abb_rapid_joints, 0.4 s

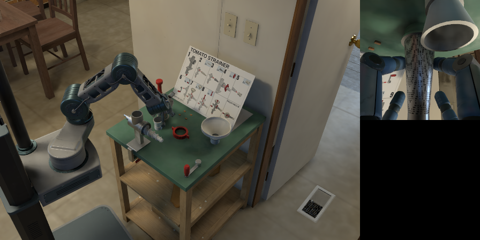R joints -45 79 46 111 -52 16 -117, 609 136 864, 42 64 -65, -34 77 54, 75, tips 0 -42 158, 39 0 159, 0 52 157, -53 0 157. Torso joints 587. Base. Camera -181 -1088 2031, 45 61 -66, 81 -59 0
MoveAbsJ [-44.7,78.9,46.0,110.5,-52.4,15.7,-117.4], vmax, fine, tool0;
g_MoveTo 75.2;
Set_thumb [0.0,-41.8,157.8];
Set_index [39.1,0.0,159.0];
Set_middle [0.0,52.4,157.1];
Set_ring [-52.7,0.0,157.2];
Set_torso [586.8];
Set_base [0.0,0.0,0.0];

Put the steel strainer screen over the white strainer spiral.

MoveAbsJ [-44.4,78.9,37.7,112.2,-54.2,19.9,-112.0], vmax, fine, tool0;
g_MoveTo 60.7;
Set_thumb [0.0,-33.0,155.5];
Set_index [24.1,0.0,154.3];
Set_middle [0.0,52.5,157.0];
Set_ring [-52.1,0.0,158.0];
Set_base [0.1,0.0,0.0];
